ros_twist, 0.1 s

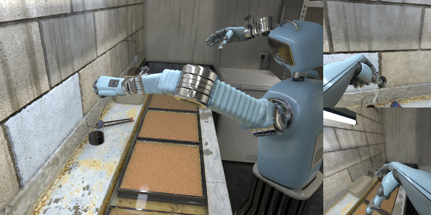R 505 -69 403, 33 67 -67, 92 -40 5, 108, tips 16 23 126, 25 155 127, 7 155 127, -11 156 122, -28 156 103. L 627 473 232, 59 -29 -75, -64 -73 -22, 0, tips 19 -77 126, 19 -90 126, 7 -67 80, -10 -65 56, -22 -63 50. Camera -255 896 612, 69 -59 -42, -63 -77 4

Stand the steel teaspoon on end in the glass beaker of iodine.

right_twist: {linear: {x: 0.000, y: 0.000, z: 0.000}, angular: {x: 0.00, y: 0.00, z: 0.00}}
right_gripper: {position: 0.108}
right_thumb: {thumb_x: 0.000, thumb_y: 0.000, thumb_z: 0.000}
right_index: {index_x: 0.000, index_y: 0.000, index_z: 0.000}
right_middle: {middle_x: 0.000, middle_y: 0.000, middle_z: 0.000}
right_ring: {ring_x: 0.000, ring_y: 0.000, ring_z: 0.000}
right_little: {little_x: 0.000, little_y: 0.000, little_z: 0.000}
left_twist: {linear: {x: 0.003, y: 0.002, z: -0.004}, angular: {x: 0.00, y: 0.00, z: 0.00}}
left_gripper: {position: 0.000}
left_thumb: {thumb_x: 0.000, thumb_y: 0.000, thumb_z: 0.000}
left_index: {index_x: 0.000, index_y: 0.000, index_z: 0.000}
left_middle: {middle_x: 0.000, middle_y: 0.000, middle_z: 0.000}
left_ring: {ring_x: 0.000, ring_y: 0.000, ring_z: 0.000}
left_little: {little_x: 0.005, little_y: 0.002, little_z: 0.012}
